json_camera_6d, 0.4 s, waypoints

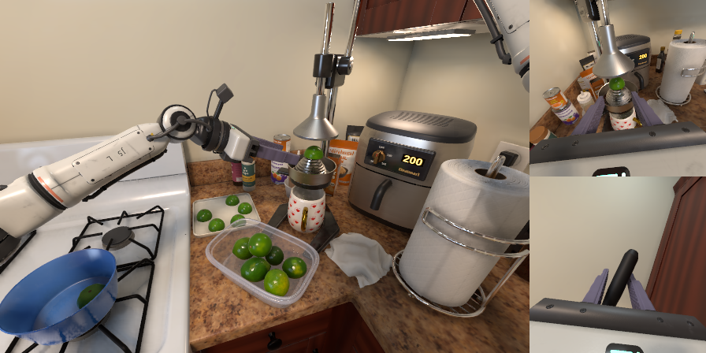R 195 -498 433, -28 -70 65, 96 -27 11, 44. L 51 -56 538, 82 15 55, 45 43 -78, 64. Base. Head 0 29. Camera 1379, 0 -88 -48
{"right": {"position": [0.195, -0.498, 0.433], "rotation": [-0.101, -0.655, -0.749, 0.956, -0.272, 0.109], "gripper": 0.044}, "left": {"position": [0.051, -0.056, 0.538], "rotation": [0.350, -0.893, -0.284, 0.452, 0.426, -0.783], "gripper": 0.064}, "base": [0.000, 0.000, 0.000], "head": [-0.005, 0.498]}

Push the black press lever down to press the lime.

{"right": {"position": [0.176, -0.487, 0.411], "rotation": [-0.174, -0.646, -0.744, 0.939, -0.337, 0.074], "gripper": 0.044}, "left": {"position": [0.051, -0.057, 0.538], "rotation": [0.350, -0.893, -0.284, 0.452, 0.426, -0.783], "gripper": 0.064}, "base": [0.000, 0.000, 0.000], "head": [-0.005, 0.498]}
